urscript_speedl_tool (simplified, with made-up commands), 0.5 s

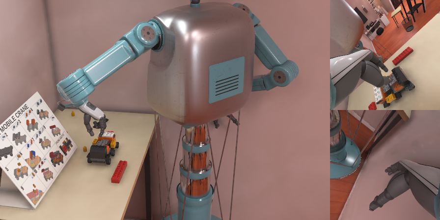R 297 994 1808, 41 91 -5, -78 38 51, 96, tips 15 -12 123, 21 106 124, 4 106 125. L -286 848 1475, 0 100 0, -99 0 17, 9, tips 15 -30 124, 16 -64 126, 6 -44 74. Base. Camera 982, 0 45 89, 100 1 0

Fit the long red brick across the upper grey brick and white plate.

right: speedl(in_tool([0.000, 0.000, 0.000, 0.00, 0.00, 0.00]), a=5)
right: rq_move(0)
right: set_thumb([0.000, 0.000, 0.000])
right: set_index([0.000, 0.000, 0.000])
right: set_middle([0.000, 0.000, 0.000])
left: speedl(in_tool([0.086, -0.149, 0.099, 0.00, 0.00, 0.00]), a=5)
left: rq_move(180)
left: set_thumb([0.000, 0.012, 0.000])
left: set_index([0.000, -0.011, 0.000])
left: set_middle([0.000, 0.000, 0.000])
set_base([0.000, 0.000, 0.000])
